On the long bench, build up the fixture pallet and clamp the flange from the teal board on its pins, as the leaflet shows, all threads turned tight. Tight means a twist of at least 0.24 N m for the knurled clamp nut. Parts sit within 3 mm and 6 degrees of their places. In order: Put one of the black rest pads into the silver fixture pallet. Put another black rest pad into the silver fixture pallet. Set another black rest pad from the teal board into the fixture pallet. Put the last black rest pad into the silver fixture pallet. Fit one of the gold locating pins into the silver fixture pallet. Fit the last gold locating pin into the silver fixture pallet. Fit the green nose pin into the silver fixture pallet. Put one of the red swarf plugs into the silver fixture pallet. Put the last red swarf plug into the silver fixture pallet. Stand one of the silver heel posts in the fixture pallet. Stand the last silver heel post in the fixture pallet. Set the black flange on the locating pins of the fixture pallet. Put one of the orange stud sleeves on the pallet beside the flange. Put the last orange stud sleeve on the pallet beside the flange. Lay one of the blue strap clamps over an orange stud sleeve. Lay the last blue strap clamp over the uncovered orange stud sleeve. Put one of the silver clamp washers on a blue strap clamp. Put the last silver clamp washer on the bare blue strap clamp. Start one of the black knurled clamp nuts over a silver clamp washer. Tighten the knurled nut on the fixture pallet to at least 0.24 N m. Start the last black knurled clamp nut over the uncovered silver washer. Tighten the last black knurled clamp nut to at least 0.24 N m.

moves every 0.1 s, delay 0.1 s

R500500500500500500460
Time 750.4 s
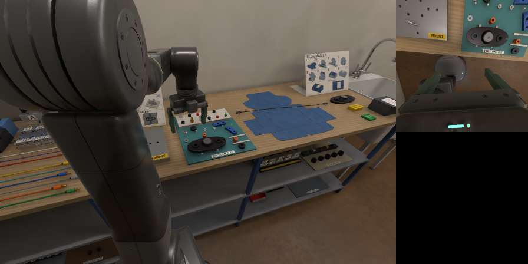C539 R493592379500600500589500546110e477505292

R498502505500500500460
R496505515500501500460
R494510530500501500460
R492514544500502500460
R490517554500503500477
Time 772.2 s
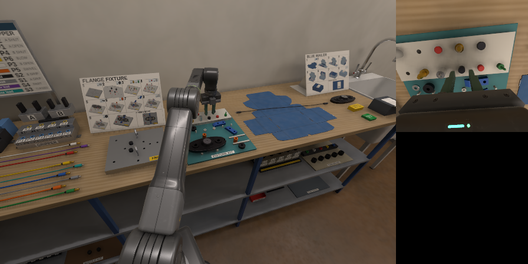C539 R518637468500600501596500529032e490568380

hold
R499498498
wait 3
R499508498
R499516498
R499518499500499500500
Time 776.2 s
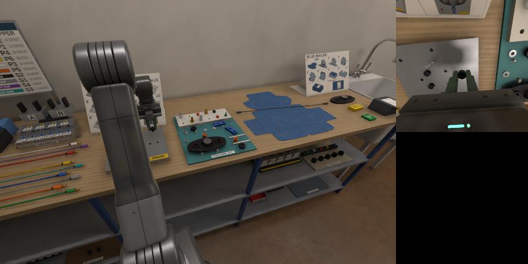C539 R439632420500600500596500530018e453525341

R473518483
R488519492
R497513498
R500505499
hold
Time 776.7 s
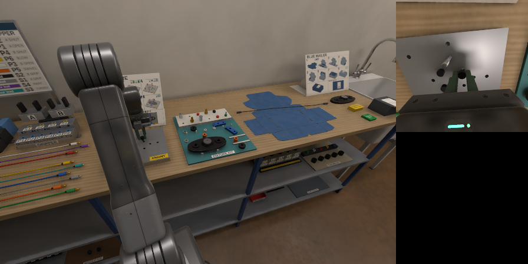C539 R431639415500600500596500530018e449527341

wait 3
R501499499
hold
R501499500
R501500500
hold
hold
R500503499
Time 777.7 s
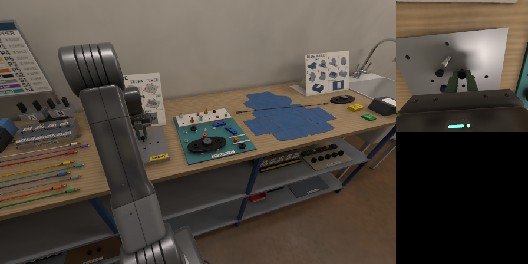C539 R432640416500600500596500530018e449527342

R500508499
R500510499
R501509499
R501505499
hold
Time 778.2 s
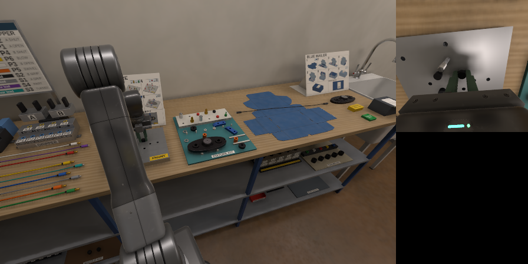C539 R432644415500600500596500530018e448529343

R500500499
hold
R500500499500500500510
R500500499500500500508
hold
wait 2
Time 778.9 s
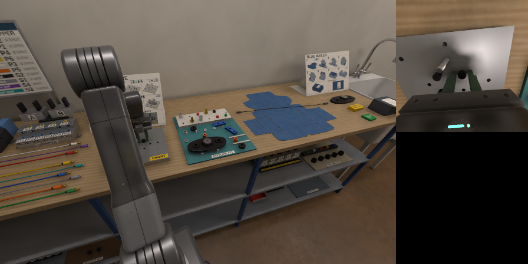C539 R432644415500600500596500530028e448529344

hold
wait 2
R501489500
R505479502
R517473511501501500500
R531474521502503500506
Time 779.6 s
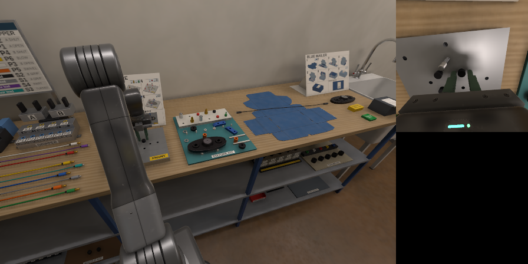C539 R433640416500600500596500529026e449527342

R542480531504505501500
R549487535505507501500
R552493537506508501500
R552497538507509501500
R552498538507510501500
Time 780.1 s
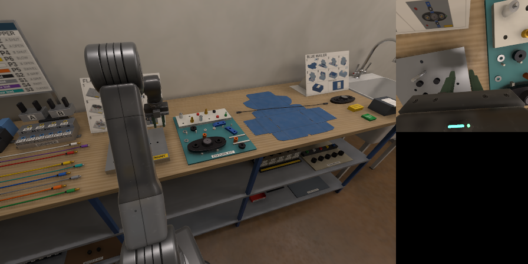C539 R457631435498600508598500518032e462529349

R552498538508510501500
R552499538509511500500
R552499538509511500500
R552499538508511499500
R552499538508511499500
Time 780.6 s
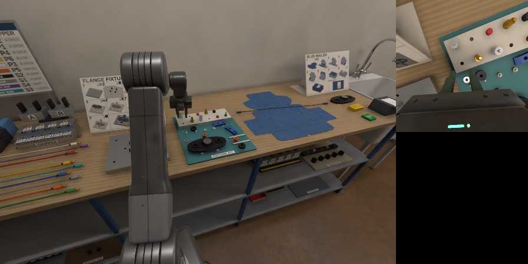C539 R482631454499598521600500501032e472535357

R552499537508510499500
R553498537508509499500
R552499537507508498500
R550501536506507498500
R544504532504505499500
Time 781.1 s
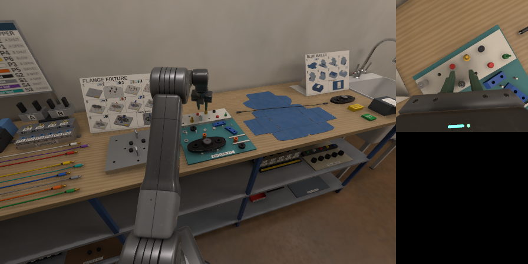C539 R513631477507594534598500482032e486553372

R537507526503503500500
R523510516
R509511506
R501507501
R500502499
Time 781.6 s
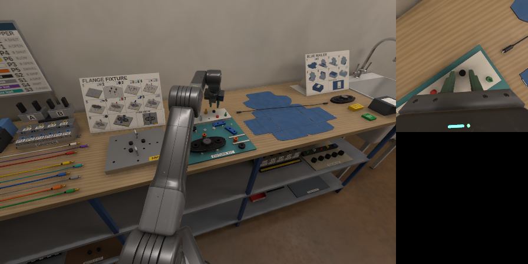C539 R526636486508593536598500478032e492566378

hold
hold
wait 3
R498498498
hold
hold
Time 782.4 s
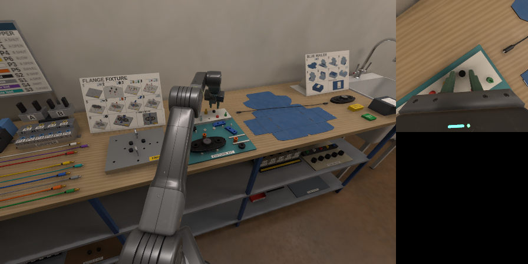C539 R526636486508593537598500478032e491566378

hold
R500508499
R500516499
R500518498
R499513498
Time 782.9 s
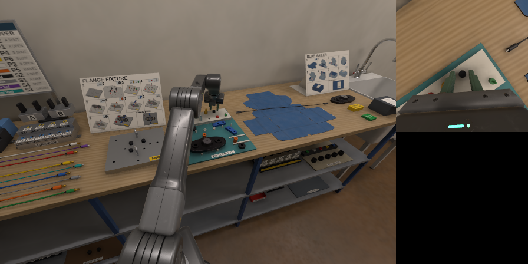C539 R526641487508593537598500478032e492567379

R499506499
hold
hold
R500498498500500499476
hold
R499499499500500500500
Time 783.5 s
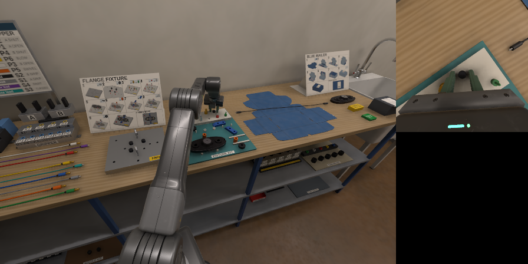C539 R526644486508593537598500478032e491568379

hold
hold
hold
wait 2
R500487498
R498476497
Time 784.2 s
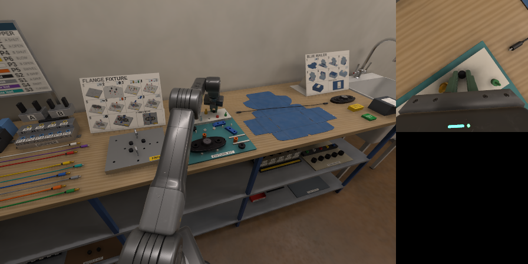C539 R526644486508593536598500478018e491568379

R490469490
R479470481500499500500
R466475468500497500500
R455483458500494500500
R449491453500492500500
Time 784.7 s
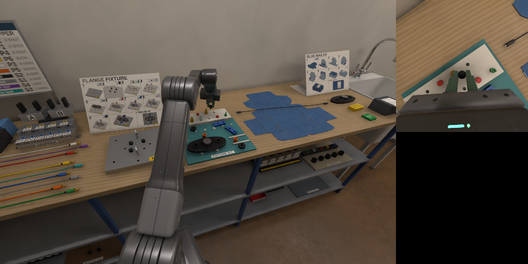C539 R518631479508593537598500480018e487553371

R448495453499491500500
R449498453499491500500
R449499453499490500500
R448499453500489500500
R448499453500489501500
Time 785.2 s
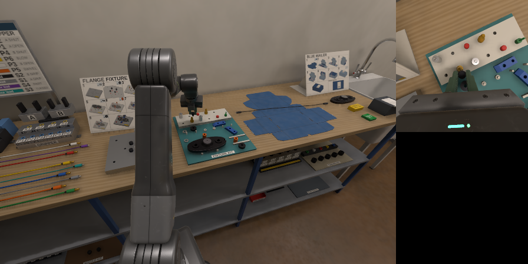C539 R488628452501593538600499498018e473527348

R448499453499489501500
R448499453499489500500
R448499453499490500500
R448500453500490500500
R449501453500491500500
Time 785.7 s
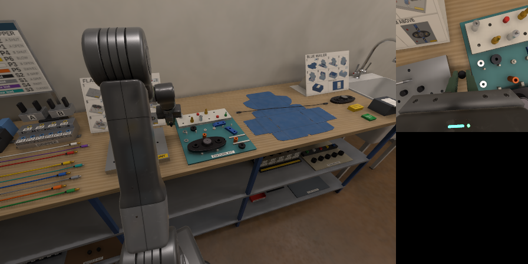C539 R461628427494593537598499517018e464517330

R449504454500492501500
R453509457499494501500
R459515462499495500500
R473519475
R487520488500499501500
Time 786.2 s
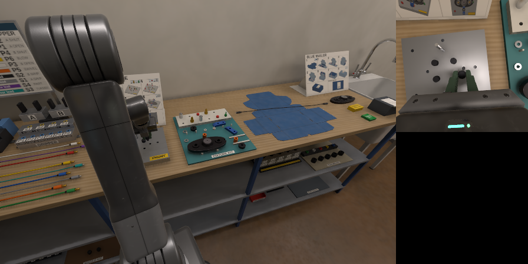C539 R438632407490593536596499529018e458514321

R497514496
R500506499
hold
hold
hold
